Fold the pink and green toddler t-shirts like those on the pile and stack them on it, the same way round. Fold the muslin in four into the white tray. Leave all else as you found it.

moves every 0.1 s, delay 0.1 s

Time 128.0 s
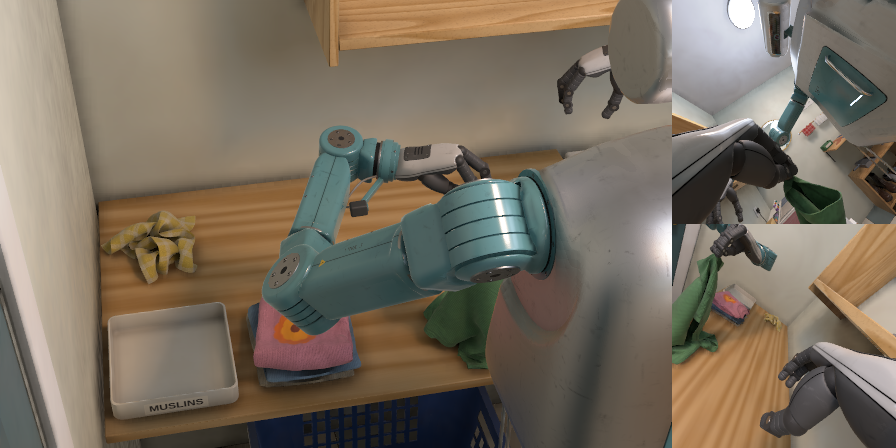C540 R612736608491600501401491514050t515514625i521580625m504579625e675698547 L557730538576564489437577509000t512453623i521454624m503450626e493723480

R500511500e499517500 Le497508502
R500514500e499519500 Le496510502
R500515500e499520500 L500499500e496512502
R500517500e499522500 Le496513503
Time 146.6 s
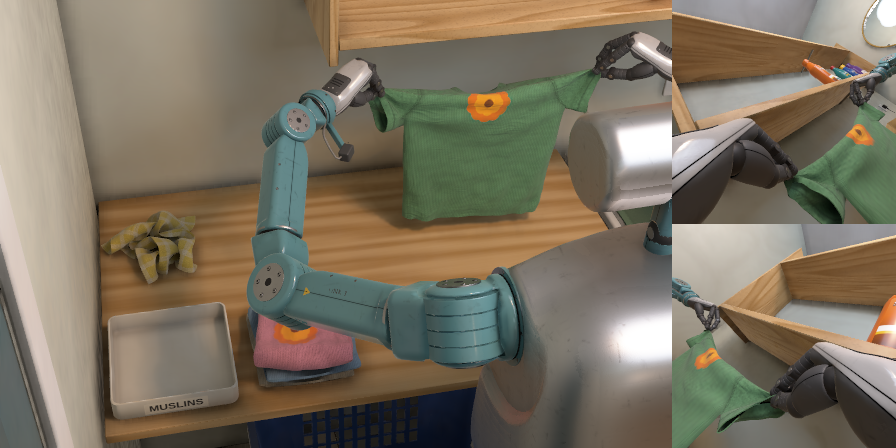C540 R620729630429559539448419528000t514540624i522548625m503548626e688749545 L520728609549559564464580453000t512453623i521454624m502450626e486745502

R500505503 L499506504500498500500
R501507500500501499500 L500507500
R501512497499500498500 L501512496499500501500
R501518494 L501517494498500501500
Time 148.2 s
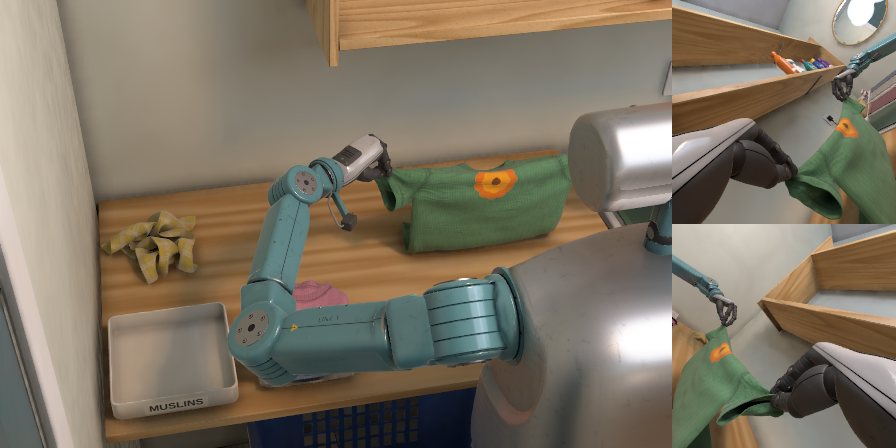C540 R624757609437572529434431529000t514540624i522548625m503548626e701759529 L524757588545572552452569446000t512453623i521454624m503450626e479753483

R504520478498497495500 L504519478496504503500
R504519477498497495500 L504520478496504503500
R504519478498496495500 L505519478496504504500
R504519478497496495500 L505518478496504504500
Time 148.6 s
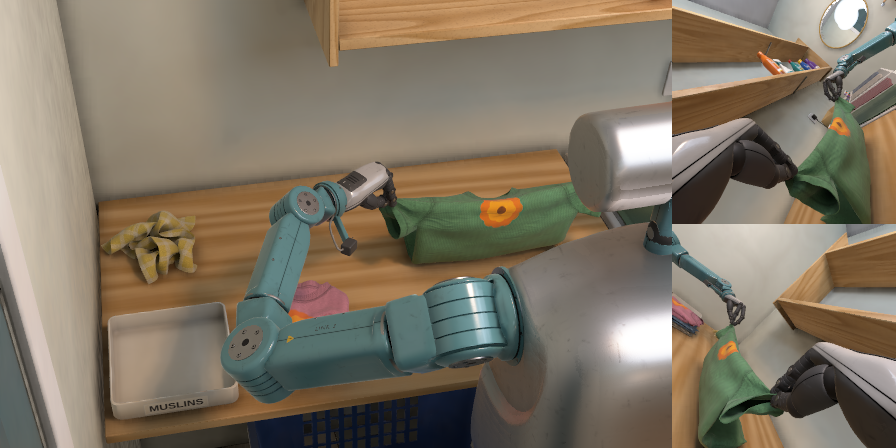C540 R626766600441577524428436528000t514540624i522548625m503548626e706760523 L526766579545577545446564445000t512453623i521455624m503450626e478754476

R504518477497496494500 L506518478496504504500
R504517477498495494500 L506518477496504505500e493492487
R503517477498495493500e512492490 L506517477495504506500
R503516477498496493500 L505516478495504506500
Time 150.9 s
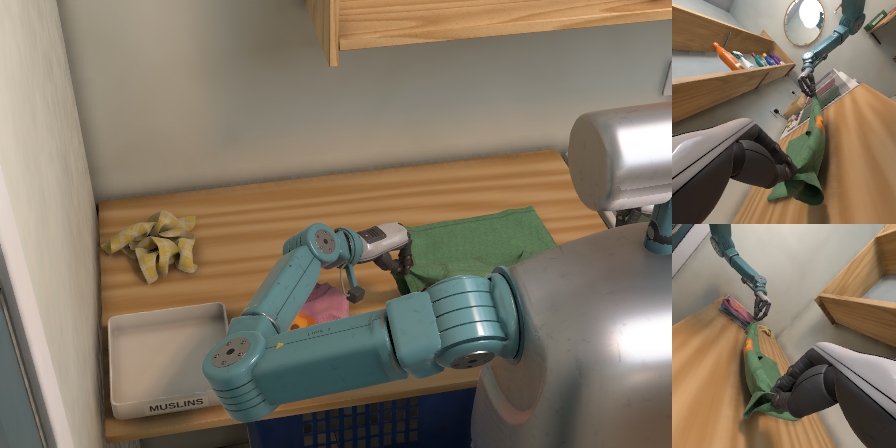C540 R630784577456589511413455521000t514540624i522548625m503548626e716755513 L531783556535589527429545446000t512453623i521455624m503450626e473748465

R502515485498498494500 L505515485496501505500
R502515485499499493500 L505516485496502505500
R501516485499499493500 L505516486496502505500
R501516486498498493500 L505516486496502505500
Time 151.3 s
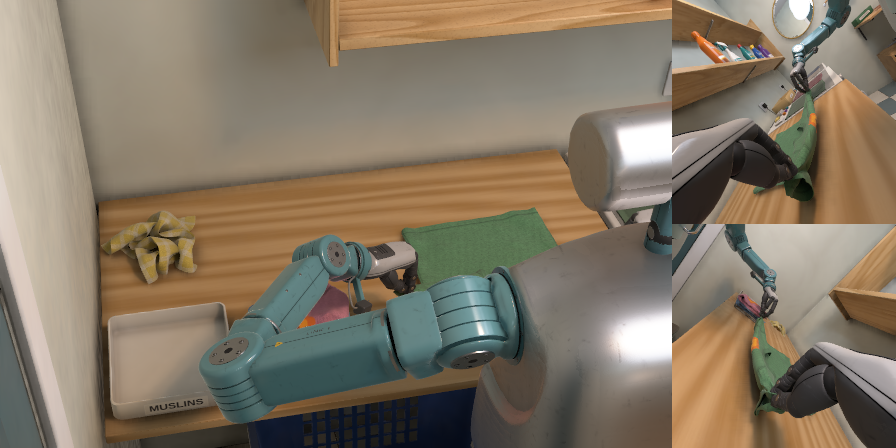C540 R631790571464593509409463520000t514540624i522548625m503548626e718754511 L533790550529593521425536445000t512453623i521455624m503450626e472747464

R501516486498498493500 L504516486496502506500
R501516486498498492500 L504516487496501507500
R500517486498498492500 L505516488495501507500
R500516488499499493500 L505516488495502506500
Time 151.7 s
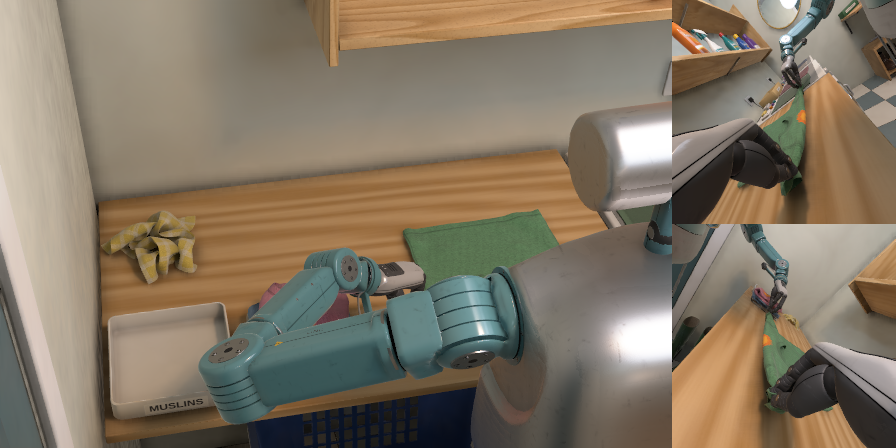C540 R632797564475597505405474518000t514541624i522548625m503548626e719753511 L535797544521597515421526445000t512453623i521455624m503450626e472747463

R500513490499499494500 L504513491496502505500
R500509493499499495500 L503509493498501504500
R500504497 L501504497499500502500
L500502499
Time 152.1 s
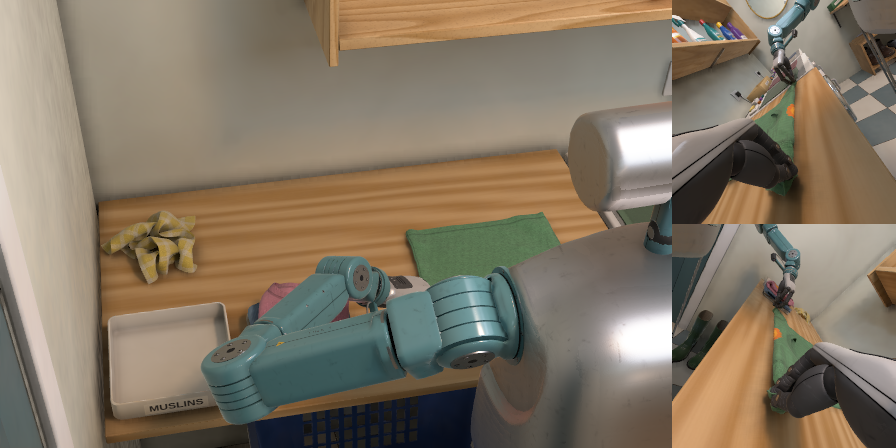C540 R632802561483598503403482517000t514541624i522548625m503548626e718754511 L536802540514598510418518445000t512453623i521455624m503450626e472748464

R500500499
hold
Rt505532484m503488492 Li498518490
R501501500t503521490i498489494m502496495 Lt506483491i499508496m502505496
R502501500500500499500t501498499i500507500m501511499 L499500499500500501500t504507500i500490501m501490499
Rt501483501i500516501m501517500 L498501498t504518501i501481501m501482500
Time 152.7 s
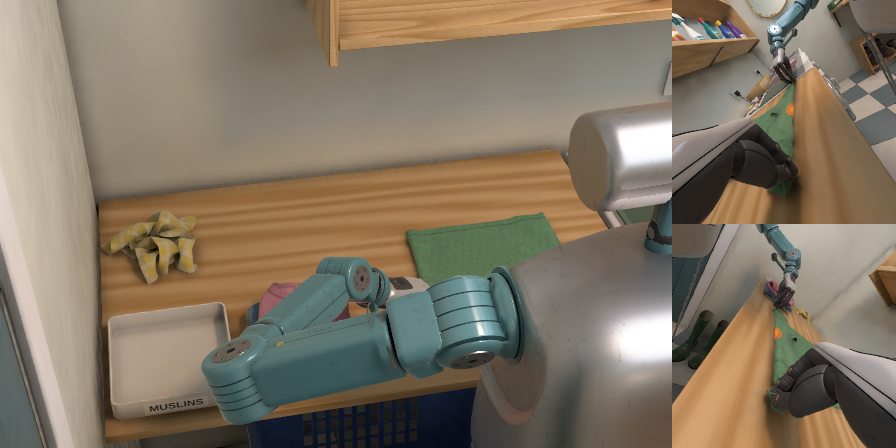C540 R632803560483598503403482517000t514541624i521549625m503549626e718754511 L536802540514599510418517445000t512453623i521454624m503450626e472748464

R502500499500500499500t502479501i500519501m501519500 L498501498499500501500t504522502i501480501m500480501
R502501499499500499500t501483501i500518500m501514500 L499501499499500501500t502519502i500483501m501488501
R502501500499500499500t500493500i500509500 L499500499499500501500
R502500500500500499500t500499500m500502500 L498500499499500501500m500499499
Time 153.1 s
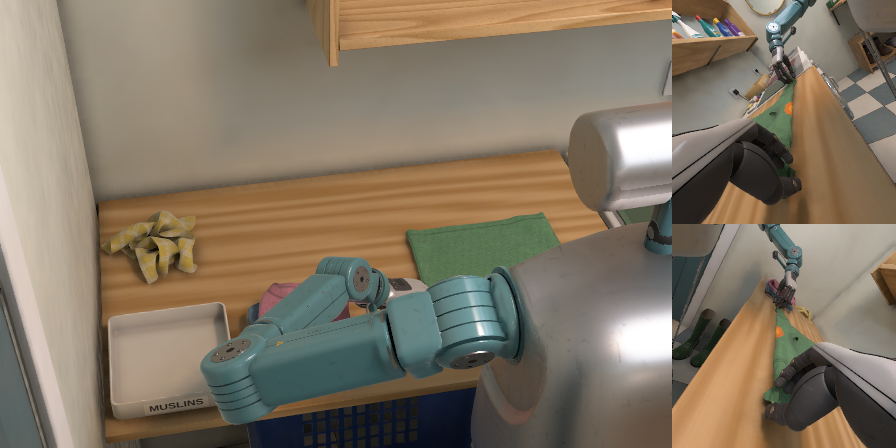C540 R633803560484599503403484518031t515523624i521568626m504570625e719753511 L535803539513599509418515445027t515473624i522433625m504430626e472748463

R502499500500500498500 L497500499
R503495500 L496495499499499501500
R505490501500501498500 L495489499499498502500
R507482501499503496500 L494481499498497504500
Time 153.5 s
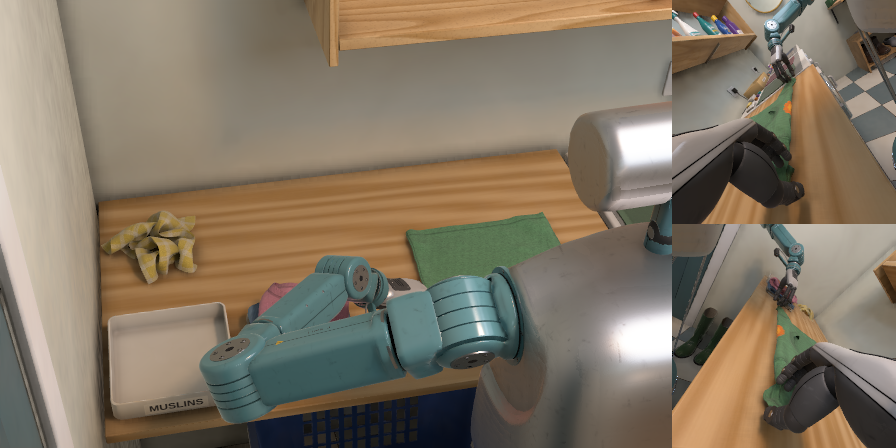C540 R634802560486599503403486518035t515522624i521572626m504572625e719752511 L534802539511599508418514444034t515478625i521429626m504429625e472747463

R506476502499505495500 L495475501497495504500
R500474506499509496500 L499473508497491503500
R492475510498511497500 L503475516497489503500
R486477515498512497500 L507477524497488503500
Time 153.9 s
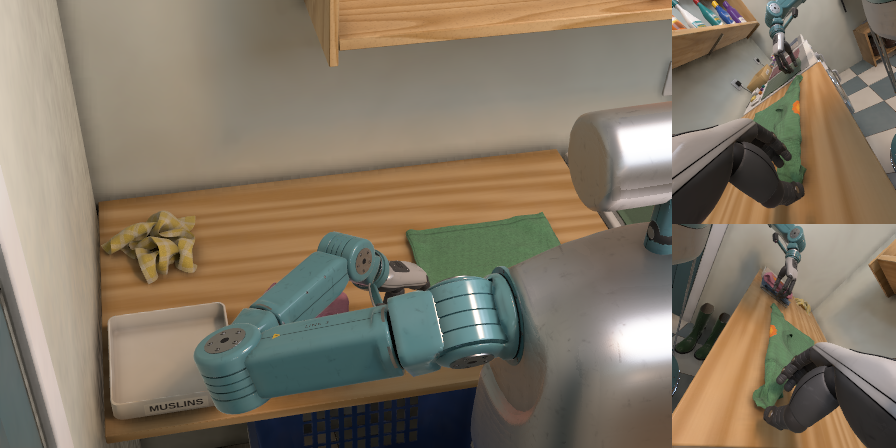C540 R637793561492600502404492526035t515522624i521572626m504572625e720748513 L532792540506600505423507437034t515478625i521429626m504429625e470743465

R483480519499512496500 L509479530497487503500
R480484520499512496500 L510484532498488503500
R479488519499512497500 L510489531498489502500
R478491518499512499500 L510493530499491501500
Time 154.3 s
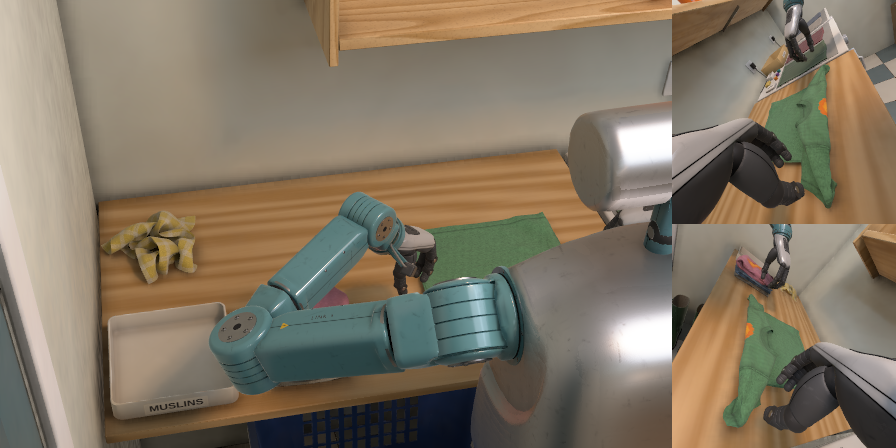C540 R630785568498600501409498542035t515522624i521572626m504572625e712753522 L535784551501600501435501424034t515478625i521429626m504429625e475748478

R477494518500511500500 L511495530500492500500
R475495518500510500500 L513496532501493500500
R473496518500510500500 L513496533501494500500
R471497519500510500500 L514497532500494500500
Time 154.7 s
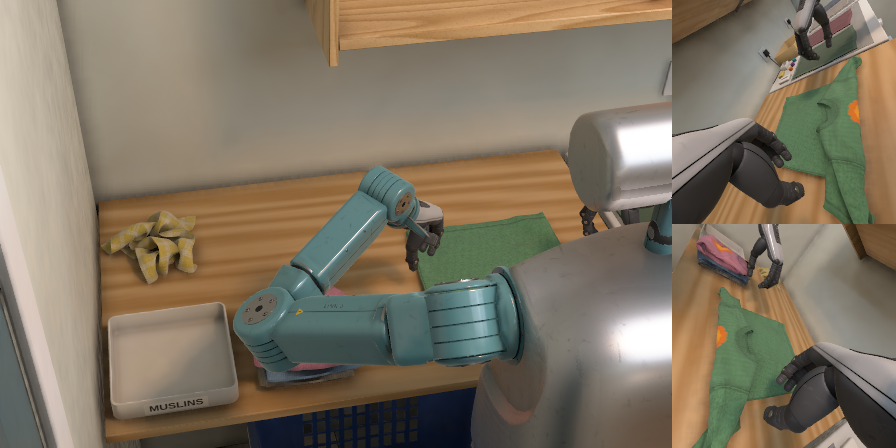C540 R620782576500600500418500557035t515522624i521572626m504572625e700757531 L540781565500600500445500417034t515478625i521429626m504429625e482752491

R471497518501509500500 L514498531500494500500
R477498513501507500500 L511499524500495500500
R485499508501505500500 L507499515501497500500
R493500504 L503499507
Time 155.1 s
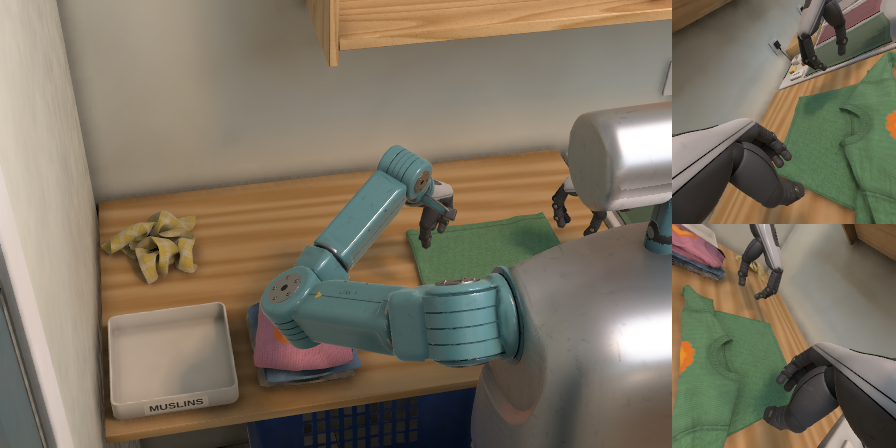C540 R608780583500600500426500567035t515522624i521572626m504572625e687759539 L545780577500600499452499412034t515478625i521429626m504429625e491753502

L501500502
hold
hold
hold
R497503499t500502500i500497500m500498500 L505503498500499500500t500498500i500502500m500502501
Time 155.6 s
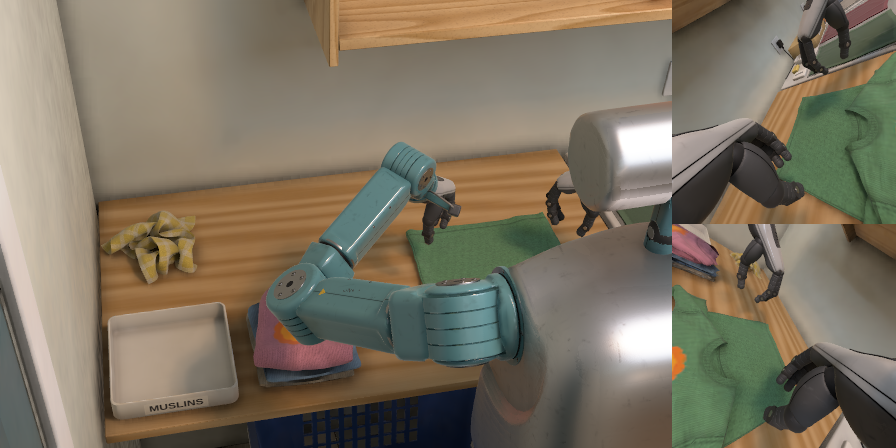C540 R607780584500600501427499569035t515522624i521572626m504572625e685760539 L546780579500600500453500412034t515478625i521429626m504429625e492753503

R494507498499501500500t500505499i500496499 L510505497500497500500
R490513496499503500500t500502500i500498500m500498500 L517510495500496500500m500502500
R488517495500503500500 L522513493500495500500
R487518495500503500500 L523516492500494501500
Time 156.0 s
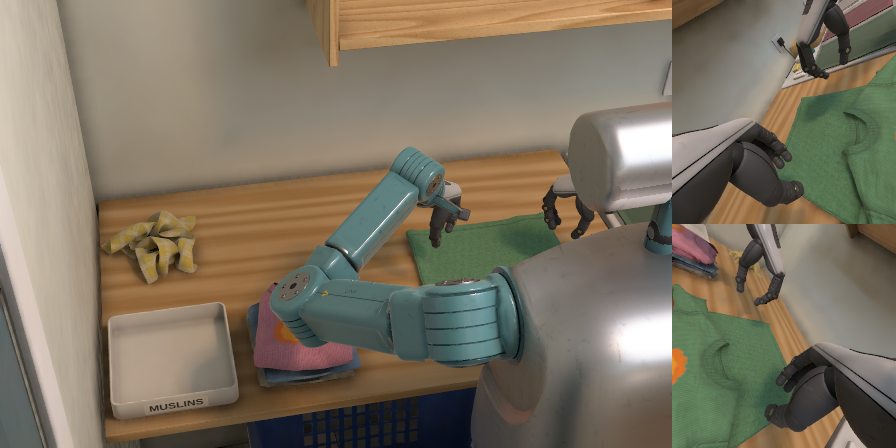C540 R604783583500600500429500570029t516525624i521569625m504570625e683761539 L550782578500600500456500410031t515476625i521431626m504430626e494755504

R488519496500503500500 L521517493500493500500e511510502
R488520496500503500500 L519519494500494500500
R489520496500504500500 L518520494500494500500
R490520496500504500500 L518521494500494500500
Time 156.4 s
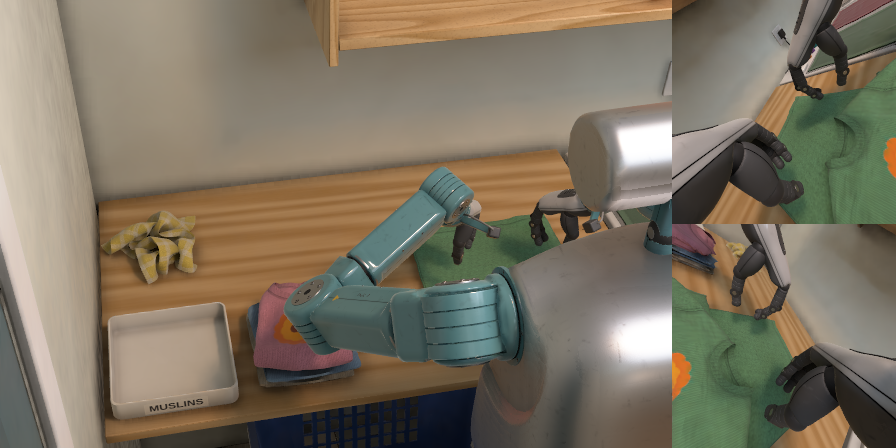C540 R599792582500600500432500573030t515525624i521569626m504569625e679766537 L559790575500600500465500406030t515476625i521431626m504431625e499759504

R492521496500503500500 L516522495500495500500
R493522497500503500500 L513525496500496500500
R496522499500503500500 L509525498500496500500
R498517499 L505520499
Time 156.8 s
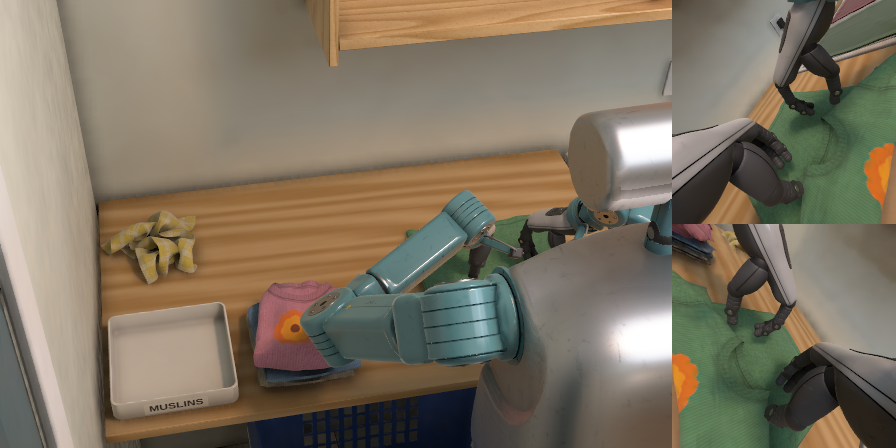C540 R595800580500600500436500577030t515525624i521569626m504569625e676770534 L566799573500600500472500404030t515476625i521431626m504431625e504765503

R499512499 L501515499
R500506500 L500508500
hold
L500500500
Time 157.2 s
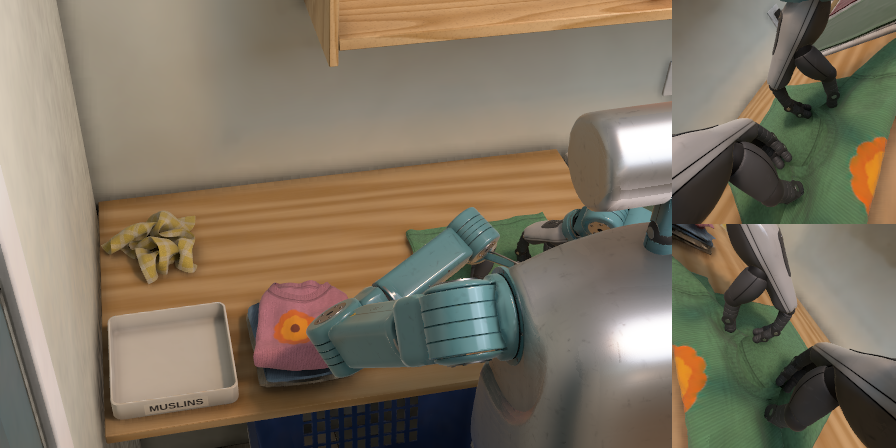C540 R595806580500600500437500577030t515525624i521569626m504569625e675772532 L567806573500600500474500403030t515476625i521431626m504431625e506768502

R500500500
Lt500500499
Rt500502500i500496500m500497500 Lt500496500i500504500m500503500
R500501500t500505500i500493500m500495500 L500501500t500495500i500506500m500505500
R501501499i500493500m500495500 L499501499i500506500m500505500
R501501499t500505500i500493500m500495500 L499501499t500495500i500506500m500505500
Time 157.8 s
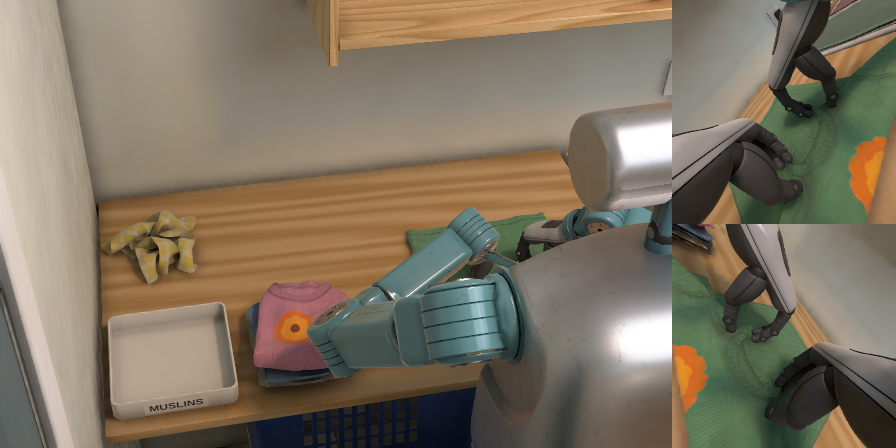C540 R595806580500600500437500577025t515526624i521566626m504567625e675772532 L567806573500600500474500403024t515473625i521434626m504434625e506768502

Rt500504500i500493500m500495500 L500501499t500495500i500506500m500505500
R501501499t500504500i500493499m500495500 L500501499t500495500i500507500m500505500
Rt500505500i500492499m500495500 Lt500494500i500507500m500505500
R501500499t500505500i500493500m500495500 L499501499t500494500i500507500m500505500
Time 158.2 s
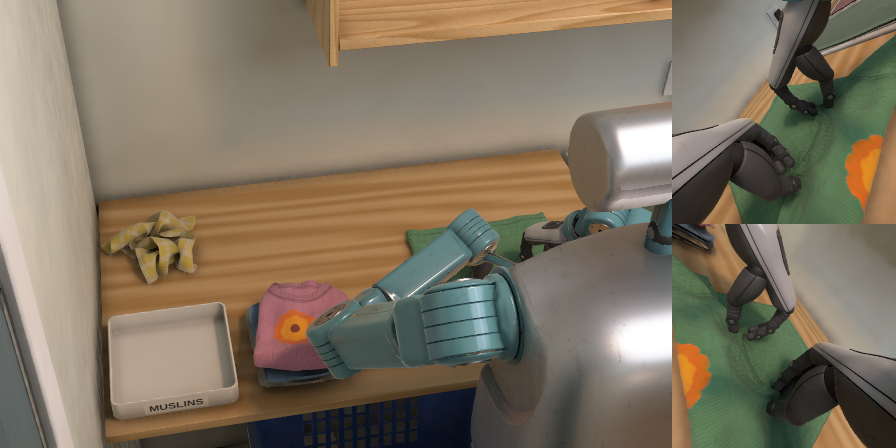C540 R595806579500600500437500577013t516531625i521557626m504560625e676772532 L567806572500600500474500403013t515469625i521441626m504440625e506768501

R501500499t499506500i500495500m500495500 L499501499t500493500i500508499m500505500
Rt499506500i500494499m500494500 L499501498t500493499i500509498m500506500
R501501499t500506500m500494500 Lt500492499m500506500
Rt500507499m500494499 Lt500491499m500506500
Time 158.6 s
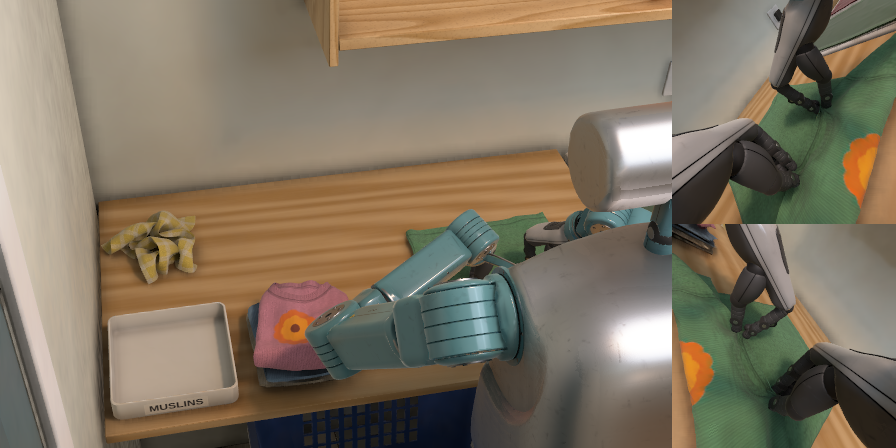C540 R595806579500600500437500577001t515536625i522551626m504554626e676772531 L567806572500600500474500403002t515464625i521448626m504446626e506768501

Rt500509499i499497499m500495499 Lt500495499i499503499m500501500
Rt501511497i498493498m500498499 Lt502483494i498511495m501504497
Rt502523490i497484493m501494496 Lt503473488i497518492m501508495
Rt504534483i497475488m501490494 Lt505466482i497523488m501511494
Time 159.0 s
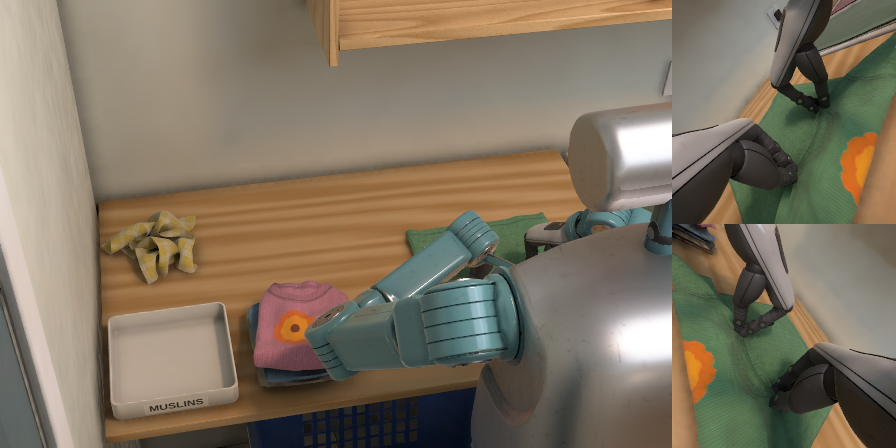C540 R596806579500600500437500577000t515539626i522552626m504549625e677772531 L567806571500600500474500403000t514459625i521451625m504451625e506768501

Rt506538481i498474487
Rt506537481
L500500500
hold
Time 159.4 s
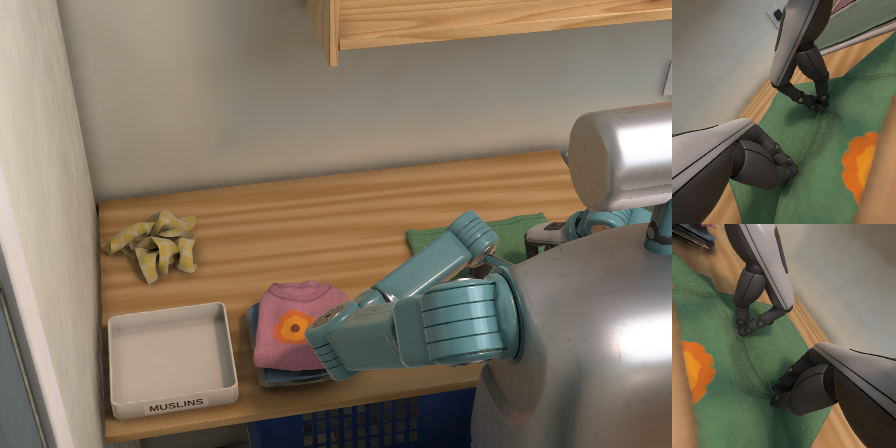C540 R596806579500600500437500577000t514540625i522550626m505544623e677772531 L567806571500600500474500403000t512454623i521454624m503452625e506768501

R500500500
R500495498 L500495498
R501489495 L500490496500501500500
R503485492500499500500 L501485493
R503483490500498500500 L502482490500502500500
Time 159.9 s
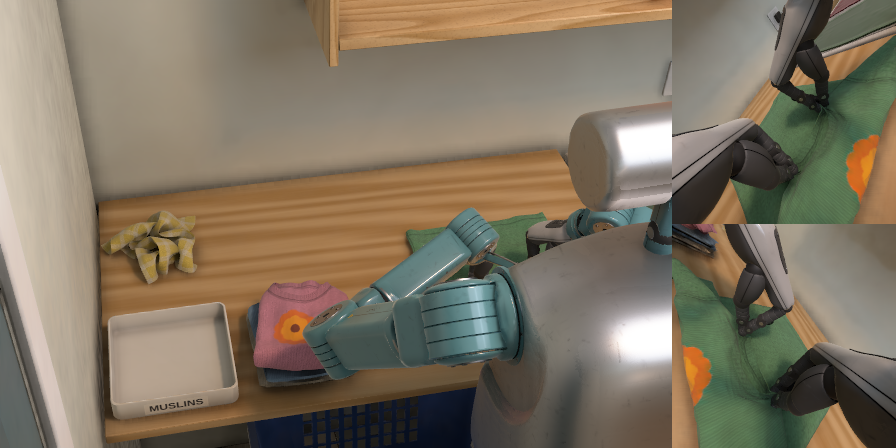C540 R596803577500600500437500577000t514540625i522550626m505544623e677772531 L567804570500600500473500404000t512454623i521454624m503452625e505768501

R503482488500498500500 L502482488500502500500
R502482486500498500500 L502484487500502500500
R502485486500498500500 L502487487500502500500
R502488488500498500500e506496502 L502489488500502500500t503503501i500496501m501498500
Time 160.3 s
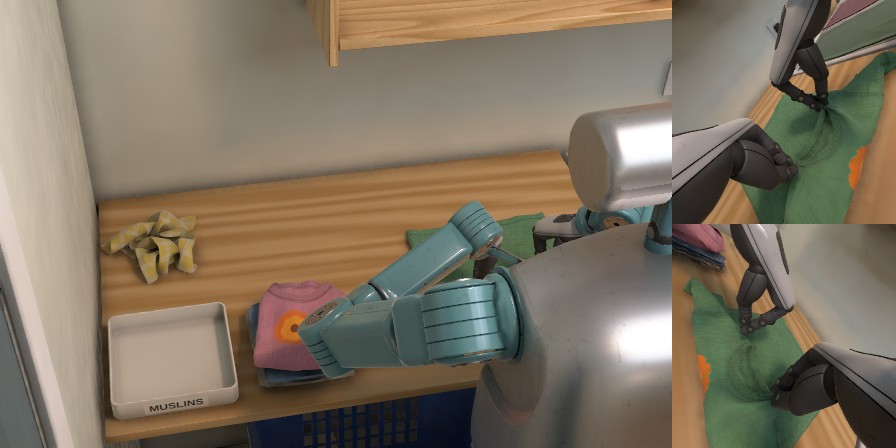C540 R597796572500600500434500575000t514540625i522550626m505544623e679771532 L568796565500600500471500404000t512454623i521454624m503452625e503767501

R502493492 L501493492
Lt503498500i499501500m501500500
Lt503483493i498512495m500505498
Lt502490496i499508497m500503499
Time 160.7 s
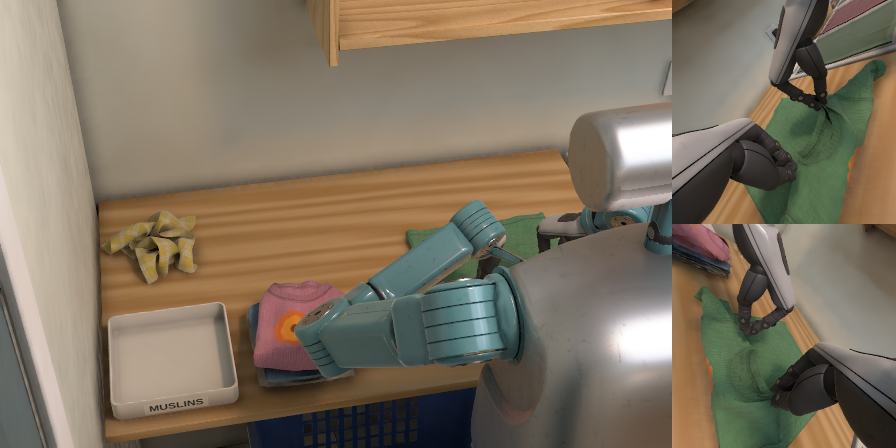C540 R598793569500600500433500574000t514541625i522550626m505544623e681769532 L568794562500600500469500405000t514456624i522449626m504450625e502766500

Lt501500499i500501499m500499500
Lt501501500
hold
Lt501499499
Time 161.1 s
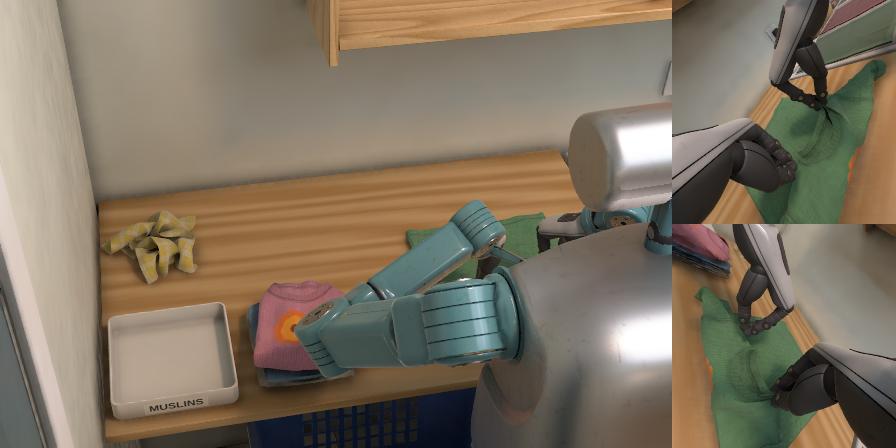C540 R598793569500600500433500574000t514541625i522550626m505544623e681769532 L568794562500600500469500405000t514457623i522449625m504450625e502766500

R500500499 L498501505500501500500i500502500
L493501513
R500499498500499500500 L489502519500502500500
R500499498 L488504521500503500500
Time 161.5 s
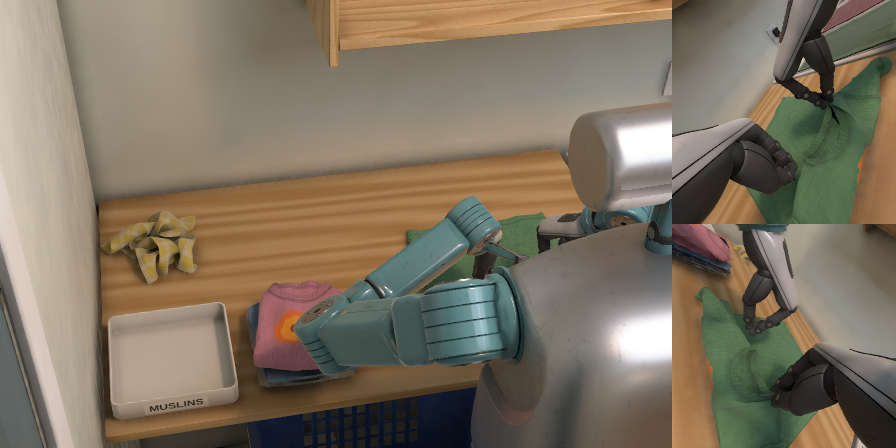C540 R598793569500600500433500574000t514541625i522550626m505544623e681770532 L566794566500600500468500405000t514457623i522449626m504450625e502765501

R501498497 L489509518500503500500m500501500
R501498497 L492515512500503500500
R501499498500499500500 L494519507500504500500i500501499e497500497
R500500498 L496522503500504500500e497502496
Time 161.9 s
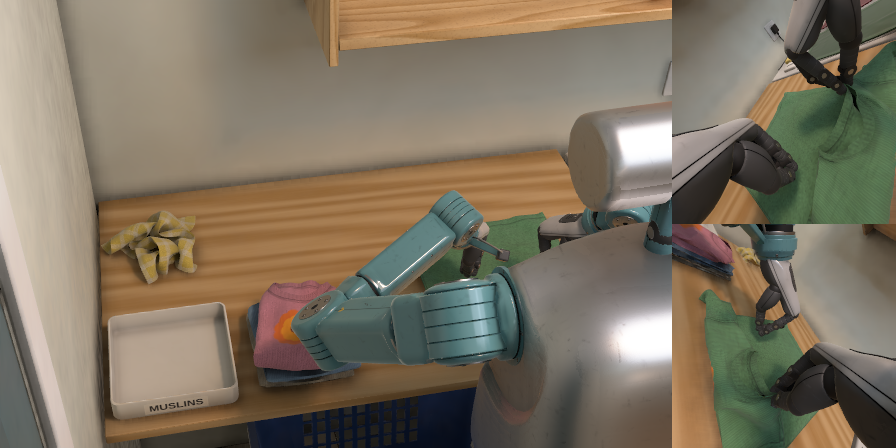C540 R598793568500600500432500574000t514541625i522550626m505544623e681769532 L562799572500600500464500407000t514457623i522449626m504450625e501764501

R500499497 L498518499e498503495
R501498494500499500500 L501510494500502500500
R502497490500498500500 L502502488500502500500
R503498484500497500500 L503499480500503500500
